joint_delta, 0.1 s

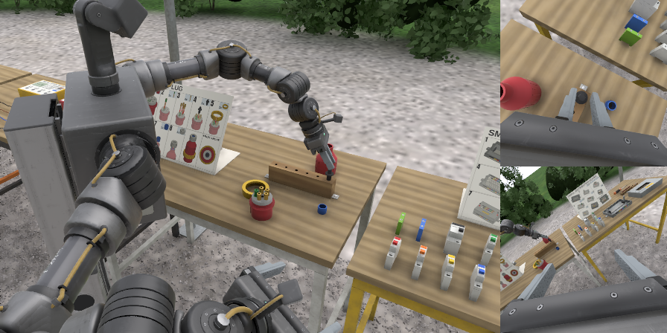R joints 109 129 -74 116 -63 38 -93, 278 -586 1196, 81 41 -41, 33 -91 -25, 110. L joints 96 10 -108 72 -50 -4 -61, 701 36 990, 41 -28 -87, -56 -83 0, 26. Torso joints 771. Base. Camera 67 -942 1684, 29 80 -53, 94 -34 0

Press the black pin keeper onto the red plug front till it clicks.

L483498495493513491492500 B500500500
